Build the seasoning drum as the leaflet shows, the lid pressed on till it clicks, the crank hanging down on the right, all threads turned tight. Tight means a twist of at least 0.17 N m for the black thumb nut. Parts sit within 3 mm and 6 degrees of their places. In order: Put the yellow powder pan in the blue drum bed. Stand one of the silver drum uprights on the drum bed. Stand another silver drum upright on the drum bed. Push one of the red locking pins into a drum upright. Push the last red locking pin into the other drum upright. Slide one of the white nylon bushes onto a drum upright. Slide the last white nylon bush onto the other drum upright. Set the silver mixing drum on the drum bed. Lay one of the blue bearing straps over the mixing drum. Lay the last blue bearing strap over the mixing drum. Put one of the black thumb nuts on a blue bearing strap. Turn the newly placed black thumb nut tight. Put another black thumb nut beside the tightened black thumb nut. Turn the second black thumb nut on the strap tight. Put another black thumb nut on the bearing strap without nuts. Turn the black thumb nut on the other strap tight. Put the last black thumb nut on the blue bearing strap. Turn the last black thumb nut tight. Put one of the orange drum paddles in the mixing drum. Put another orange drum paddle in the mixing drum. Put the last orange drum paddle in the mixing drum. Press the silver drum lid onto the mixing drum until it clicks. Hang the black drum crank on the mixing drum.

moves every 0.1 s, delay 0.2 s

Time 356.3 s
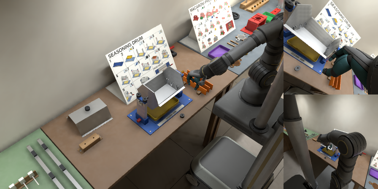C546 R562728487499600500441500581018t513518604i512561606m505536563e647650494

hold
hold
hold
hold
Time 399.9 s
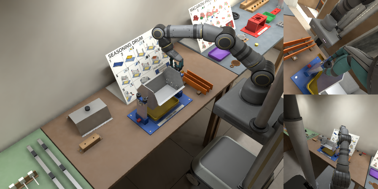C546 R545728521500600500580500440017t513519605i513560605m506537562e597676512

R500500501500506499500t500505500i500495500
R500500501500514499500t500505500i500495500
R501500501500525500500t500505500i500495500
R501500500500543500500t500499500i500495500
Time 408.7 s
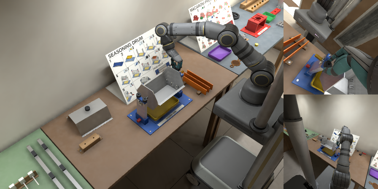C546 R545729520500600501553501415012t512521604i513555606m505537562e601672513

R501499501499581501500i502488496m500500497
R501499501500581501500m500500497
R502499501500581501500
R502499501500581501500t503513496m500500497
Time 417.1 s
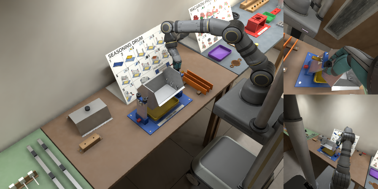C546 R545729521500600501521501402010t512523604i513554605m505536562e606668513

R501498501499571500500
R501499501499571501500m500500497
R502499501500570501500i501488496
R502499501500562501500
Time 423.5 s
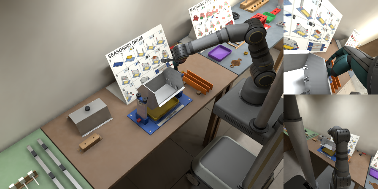C546 R544729521500600500514500599018t512518605i513560605m506537562e617656494

hold
hold
hold
hold
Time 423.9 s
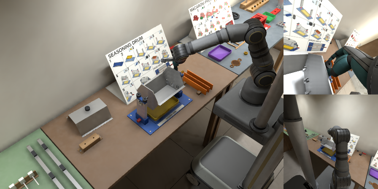C546 R544729521500600500514500599018t513518605i513560605m506537562e617656494

hold
hold
hold
hold
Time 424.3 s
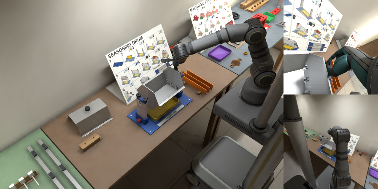C546 R544729521500600500514500599018t513518605i513560605m506537562e617656494

hold
hold
hold
hold
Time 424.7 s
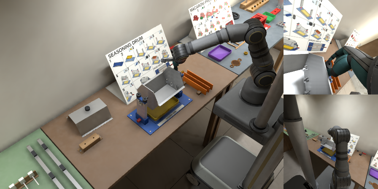C546 R544729521500600500514500599018t513518605i513560605m506537562e617656494

hold
hold
hold
hold
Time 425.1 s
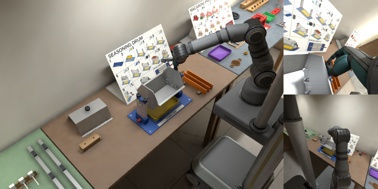C546 R544729521500600500514500599018t513518605i513560605m506537562e617656494

hold
hold
hold
hold
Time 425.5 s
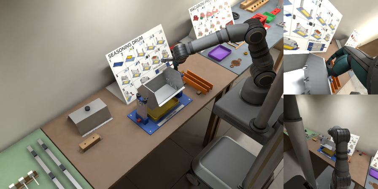C546 R544729521500600500514500599018t513518605i513560605m506537562e617656494

hold
hold
hold
hold
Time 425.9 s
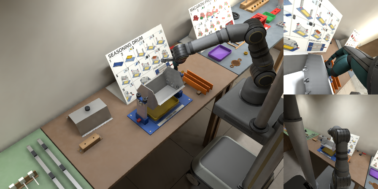C546 R544729521500600500514500599018t513518605i513560605m506537562e617656494

hold
hold
hold
hold
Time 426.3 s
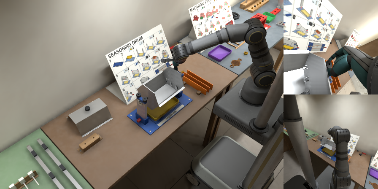C546 R544729521500600500514500599018t513518605i513560605m506537562e617656494

hold
hold
hold
hold
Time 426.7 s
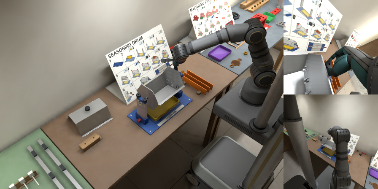C546 R544729521500600500514500599018t513518605i513560605m506537562e617656494

hold
hold
hold
hold
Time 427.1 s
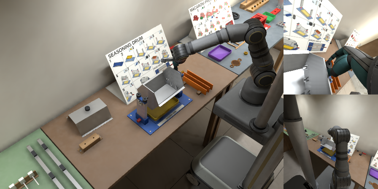C546 R544729521500600500514500599018t513518605i513560605m506537562e617656494

hold
hold
R501487501500499500500
R500472502500498500500
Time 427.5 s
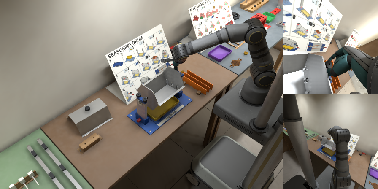C546 R544729521500600500514500599018t513518605i513560605m506537562e617656494

R500452504500495500500
R500437508500492500500
R499426514500488500500
R499420520500485499500
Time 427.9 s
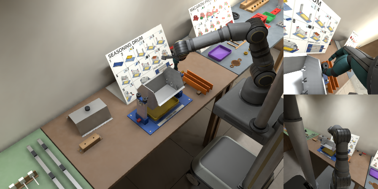C546 R544722521500600500512500599018t513518605i513560605m506537562e619655494

R498420529500483499500
R497422537500481499500
R496428547501480499500
R495434556501478499500
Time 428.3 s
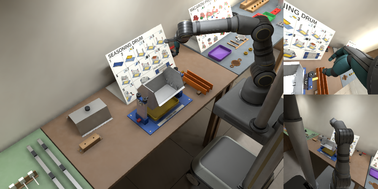C546 R543699526501600500498500600018t513518605i513560605m506537562e625653495

R494444566501477499500
R493455573501476500500
R492470580501476500500
R491484584502475500500
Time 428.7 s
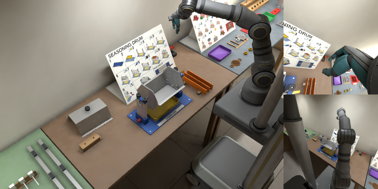C546 R542678541502600500476500597018t513518605i513560605m506537562e623654499

R491503584502475500500
R491519582502474500500
R493536577502474500500
R493548570502474500500
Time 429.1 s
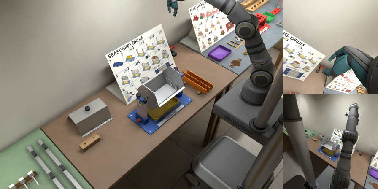C546 R539671565502600501452500588018t513518605i513560605m506537562e615660510

R494559562502474500500
R495567553501474501500
R495574545501475501500
R496578538501475501500
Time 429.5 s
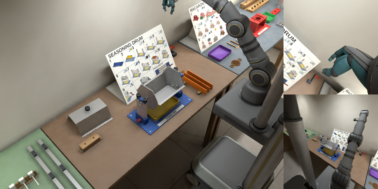C546 R537684587502600504430499571018t513518605i513560605m506537562e612668524

R496582531501476500500
R497584526501477500500
R498585521501478501500
R499585517501478501500
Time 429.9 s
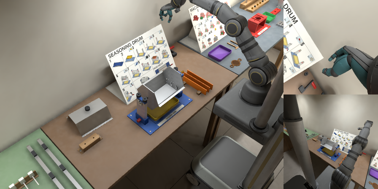C546 R535707600501600505414499550018t513518605i513560605m506537562e614674533

R499585513501479501500
R499585510501481501500
R499581507501483501500
R500574506501486501500
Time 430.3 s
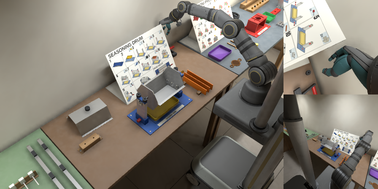C546 R535733606500600506404498529018t513518605i513560605m506537562e614684542

R501562503501488500500
R501549503501491500500
R501533502501494500500
R500520501
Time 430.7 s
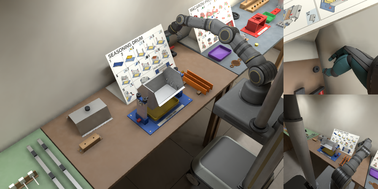C546 R534757608498600507401497512018t513518605i513560605m506537562e614698548

hold
hold
hold
hold
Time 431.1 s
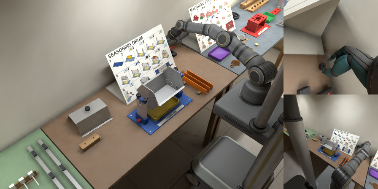C546 R534765609498600507400497507018t513518605i513560605m506537562e613705549

hold
hold
hold
hold
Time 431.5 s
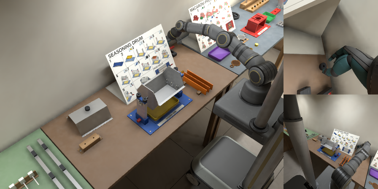C546 R534766609498600507400497507018t513518605i513560605m506537562e613705549

hold
R501506500t500499500i499501500
R501513500500499500500
R501517500i500501500
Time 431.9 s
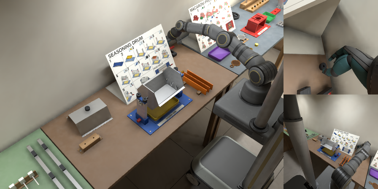C546 R534766609498600507400497507018t513518605i513560605m506537562e613705549

R501517500
R501512500
hold
hold
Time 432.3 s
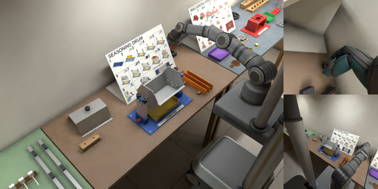C546 R534770609498600507400497506020t512517605i513561606m506537562e612707549

hold
hold
hold
hold
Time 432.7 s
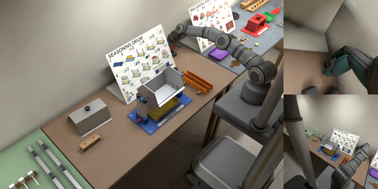C546 R535772609498600507400497506020t512517605i513561606m506537562e612708549

hold
hold
hold
hold
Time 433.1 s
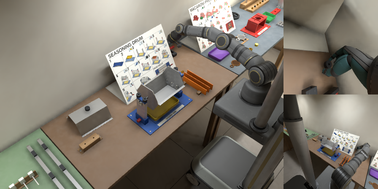C546 R535772609498600507400497506020t512517605i513561606m506537562e612708549

hold
hold
hold
hold
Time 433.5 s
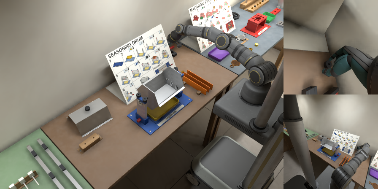C546 R535772609498600507400497506020t512517605i513561606m506537562e612708549

hold
hold
hold
hold
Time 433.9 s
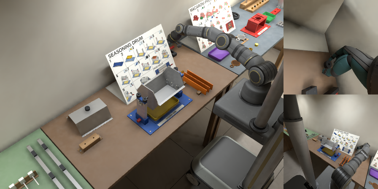C546 R535772609498600507400497506020t512517605i513561606m506537562e612708549

Rt500503500i500498500
Rt500506500i500494500
Rt500506500
Rt500506500i500494500
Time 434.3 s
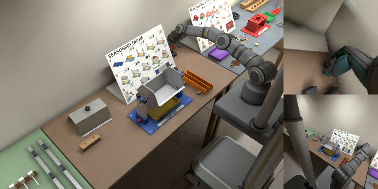C546 R535772609498600507400497506019t513517605i513561606m506537562e612708549

Rt500505500i500494500
Rt500502499i500497499
Rt501507498i501492498m500500499
Rt501512496i502488496m500500497
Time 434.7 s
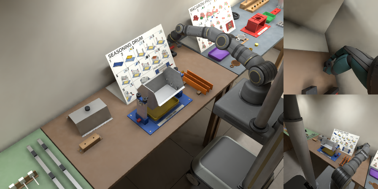C546 R535772609498600507400497506011t513523605i513556606m506537562e612708549

R500499500t501514496i502487496
R500490500t501514496i502486496m500500497
R501478500m500500497
R503460499499497500500
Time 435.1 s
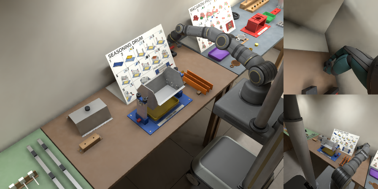C546 R535772609498600507400497506009t513524604i513554605m506537560e612708549

R507446498499494500500t502514496m500500497
R514435496499489500500
R522430494500486501500
R531429491500482500500m500500498
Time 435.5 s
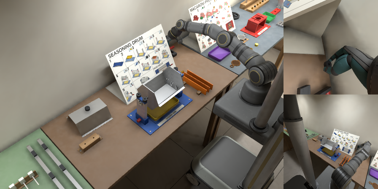C546 R535763609498600507400497504009t512524604i513554606m506537557e613703549

R539431489500480500500
R545434486500478500500
R550438484499477500500m500501498
R553444484499477500500
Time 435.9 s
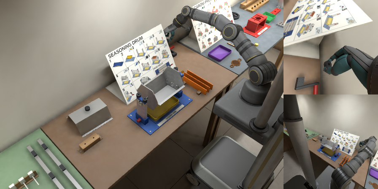C546 R543741607496600507401497488009t512524604i513554606m506537554e619692549

R553450484499478500500
R549459485500480500500
R544467486499483499500
R532478490499487499500
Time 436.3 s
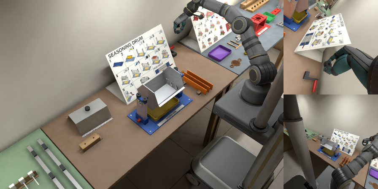C546 R558723602494600506407497465010t512524604i513554606m506538553e629682547

hold
R508495498
hold
hold
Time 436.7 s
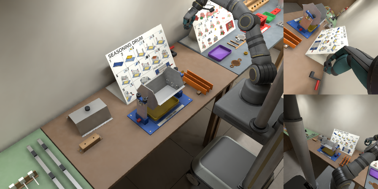C546 R569715598494600505413497451010t512524604i513554606m506538553e634677546

hold
hold
B499505500
B497515500
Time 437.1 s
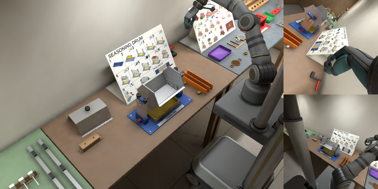C546 R570715598494600504414497450010t512524604i513554606m506538553e634678546

B495526500
B493536500
R499499498 B491545499
B489554499
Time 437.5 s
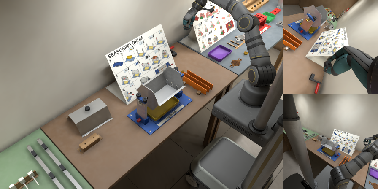C546 R567715594494600504414497450010t512524604i513554606m506538553e631678542

B488561500
B487566500
B486569499
B486571499
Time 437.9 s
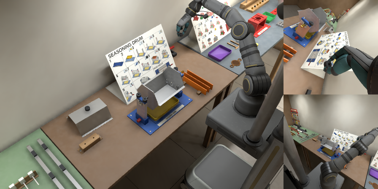C546 R555715577494600504413497450010t512524604i513554606m506538553e619678524

B486571500
B486569500
B487565499
B488559499
